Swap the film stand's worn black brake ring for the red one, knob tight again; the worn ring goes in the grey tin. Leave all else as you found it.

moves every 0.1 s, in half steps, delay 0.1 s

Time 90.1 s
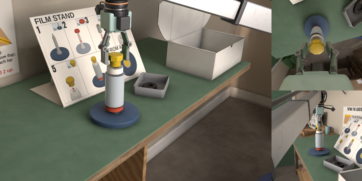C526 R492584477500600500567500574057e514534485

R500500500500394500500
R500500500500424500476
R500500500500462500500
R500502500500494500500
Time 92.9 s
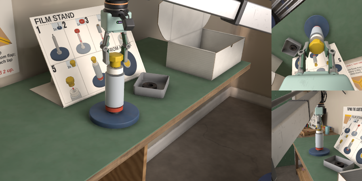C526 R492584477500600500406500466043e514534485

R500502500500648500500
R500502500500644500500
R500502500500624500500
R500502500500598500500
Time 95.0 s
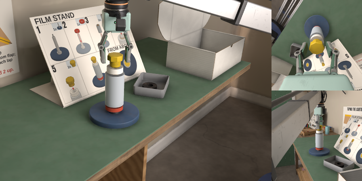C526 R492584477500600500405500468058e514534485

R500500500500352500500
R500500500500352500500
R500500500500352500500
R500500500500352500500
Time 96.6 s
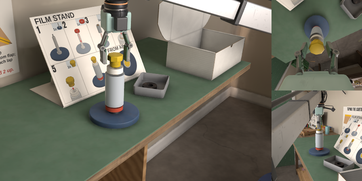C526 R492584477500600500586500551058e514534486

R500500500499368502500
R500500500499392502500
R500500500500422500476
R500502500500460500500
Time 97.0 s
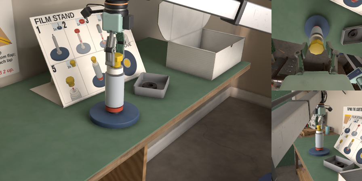C526 R492584477500600500522500598058e514534486

R500502500500494500500
R500502500500534500500
R500502500500568500500
R500502500500602500500
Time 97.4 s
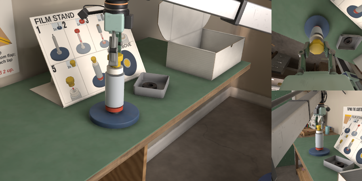C526 R492584477500600500516500599043e514534486

R500502500500626500500
R500502500500640500500
R500502500500646500500
R500502500500648500500
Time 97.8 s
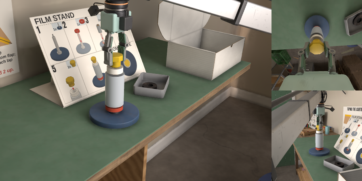C526 R492584477500600500571500570043e514534486

R500502500500648500500
R500502500500648500500
R500502500500648500500
R500502500500648500500
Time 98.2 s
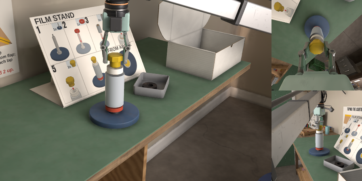C526 R492584477500600500599500484043e514534485

R500502500500648500500
R500502500498650499500
R500502500498650499500
R500502500500648500500
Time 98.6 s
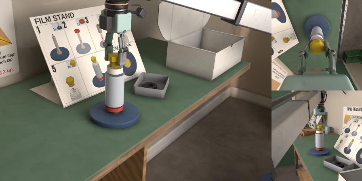C526 R492584477500600500562500422043e514534485

R500502500500648500500
R500502500500648500500
R500502500500648500500
R499502502500648500500
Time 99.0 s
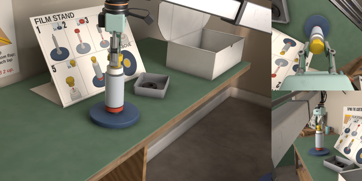C526 R492584477500600500483500401043e514534485

R499502502499648502500
R499502502499648502500
R500502500499648502500
R500502500499648502500
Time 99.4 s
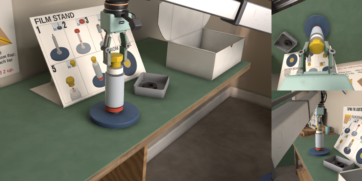C526 R492585476500600500416500446043e514534485

R500500500499648502500
R499500502500648500500
R499500502500646500500
R499500502500626500500
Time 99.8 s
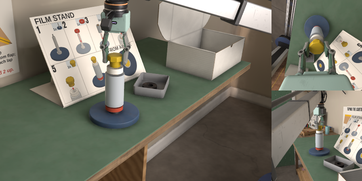C526 R492585476500600500404500526043e514534485

R500500500500600500500
R500500500500562500500
R500500500500532500500
hold
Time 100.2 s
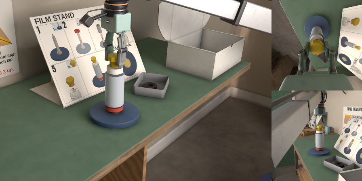C526 R492585477500600500436500577043e514534485

hold
hold
hold
R500500500500492500514
R499500502500478500500
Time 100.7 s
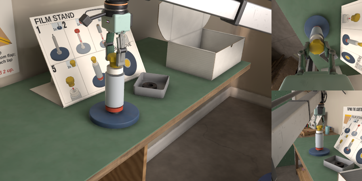C526 R492585477500600500440500580043e514534485

R499500502500444500500
R500500500500408500500
R500500500500378500500
R500500500500362500500
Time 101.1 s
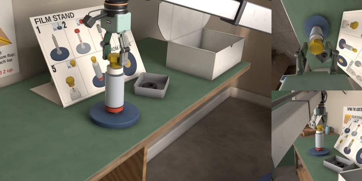C526 R491585477500600500422500563057e514534486

R500500500500354500500
R500500500500352500500
R500500500500352500500
R500500500500352500500
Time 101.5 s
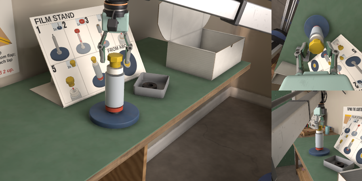C526 R491585477500600500401500488057e514534485

R500500500500352500500
R500500500500352500500
R500500500500352500500
R500500500500352500500
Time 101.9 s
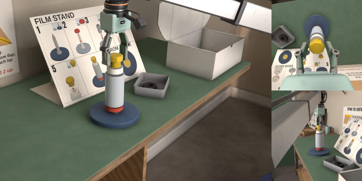C526 R491585477500600500442500418057e514534485

R500500500500352500500
R500500500500352500500
R500500500500352500500
R500500500500352500500
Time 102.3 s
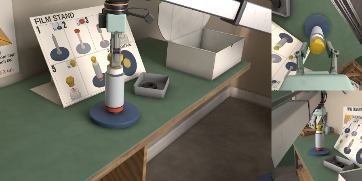C526 R491585477500600500522500402057e514534485

R500500500500352500500
R500500500500352500500
R500500500500352500500
R500500500500352500500
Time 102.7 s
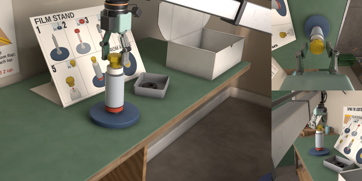C526 R491585477500600500587500451057e514534486

R500500500500352500500
R500500500500352500500
R500500500500352500500
R500500500500354500500
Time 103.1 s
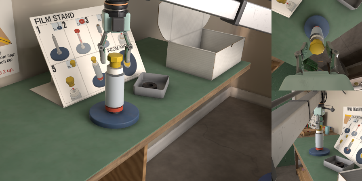C526 R491585477500600500595500532057e514534486

R500500500500358500500
R500500500500368500500
R500500500500392500500
R500500500500422500476
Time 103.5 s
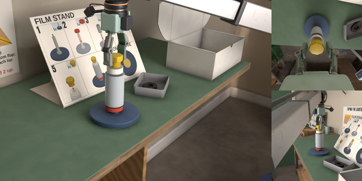C526 R491585477500600500542500591057e514534485

R500502500500460500500
R500502500500494500500
R500502500500534500500
R500502500500568500500
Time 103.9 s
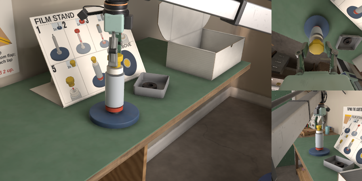C526 R491585477500600500513500599044e514534485

R500502500500602500500
R500502500500626500500
R500502500500640500500
R500502500500646500500
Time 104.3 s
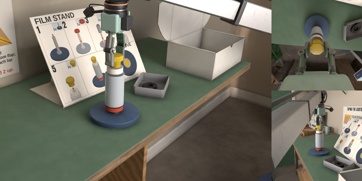C526 R491585477500600500556500583043e514534486

R500502500500648500500
R500502500500648500500
R500502500500648500500
R498502499500648500500
